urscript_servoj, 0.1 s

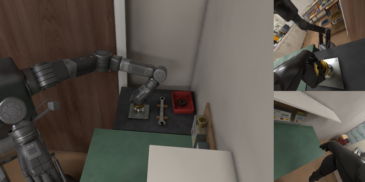R joints 117 6 -88 95 -100 91 -92, 428 82 377, 0 0 -100, 100 0 0, 96, tips 15 -12 123, 21 106 124, 4 106 125, -13 107 122, -28 104 102. L joints -47 64 50 67 96 -114 -143, 96 641 72, 0 -1 -100, 26 96 -1, 6, tips 21 -32 106, 18 -60 108, 6 -45 63, -10 -43 56, -22 -42 51. Torso joints 363. Base. Camera 884 71 1059, -60 42 -68, 57 82 0
servoj([2.0431, 0.1061, -1.5411, 1.6524, -1.7442, 1.5964, -1.6006]) # right
rq_move(0) # right
set_thumb([0.015, -0.012, 0.123]) # right
set_index([0.021, 0.106, 0.124]) # right
set_middle([0.004, 0.106, 0.125]) # right
set_ring([-0.013, 0.107, 0.122]) # right
set_little([-0.028, 0.104, 0.102]) # right
servoj([-0.8187, 1.1195, 0.8769, 1.1772, 1.6676, -1.9958, -2.4957]) # left
rq_move(239) # left
set_thumb([0.021, -0.032, 0.106]) # left
set_index([0.018, -0.060, 0.108]) # left
set_middle([0.006, -0.045, 0.063]) # left
set_ring([-0.010, -0.043, 0.056]) # left
set_little([-0.022, -0.042, 0.051]) # left
set_torso([0.363])
set_base([0.000, 0.000, 0.0000])

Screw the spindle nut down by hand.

servoj([2.0431, 0.1045, -1.5412, 1.6511, -1.7441, 1.5966, -1.6006]) # right
servoj([-0.8184, 1.1213, 0.8695, 1.1807, 1.6621, -1.9933, -2.5046]) # left
rq_move(255) # left
set_thumb([0.018, -0.036, 0.104]) # left
set_index([0.019, -0.055, 0.105]) # left
set_ring([-0.010, -0.043, 0.055]) # left
set_little([-0.021, -0.041, 0.051]) # left
set_base([0.000, 0.000, 0.0002])
